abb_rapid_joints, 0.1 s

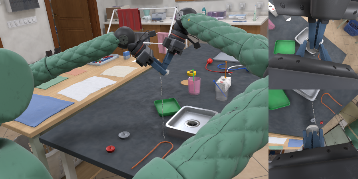R joints 107 34 -91 81 -49 93 -71, 830 -94 305, -29 41 -87, -84 -54 3, 3. L joints 94 30 -74 97 96 -62 -1, 828 -91 291, 24 -66 -71, -94 -34 0, 43. Torso joints 530. Camera -144 -438 646, 82 42 -39, 41 -91 -10
T_ROB_R: MoveAbsJ [106.8,34.1,-90.8,80.6,-48.7,92.9,-71.2], vmax, fine, tool0;
T_ROB_R: g_MoveTo 3.2;
T_ROB_L: MoveAbsJ [93.5,29.6,-74.3,97.2,95.6,-62.0,-1.3], vmax, fine, tool0;
T_ROB_L: g_MoveTo 42.9;
Set_torso [529.7];

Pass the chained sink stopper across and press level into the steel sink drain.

T_ROB_R: MoveAbsJ [106.8,34.1,-90.7,80.6,-48.7,93.1,-71.5], vmax, fine, tool0;
T_ROB_R: g_MoveTo 0.0;
T_ROB_L: MoveAbsJ [93.2,29.7,-73.9,97.2,96.1,-61.8,-2.0], vmax, fine, tool0;
T_ROB_L: g_MoveTo 61.9;
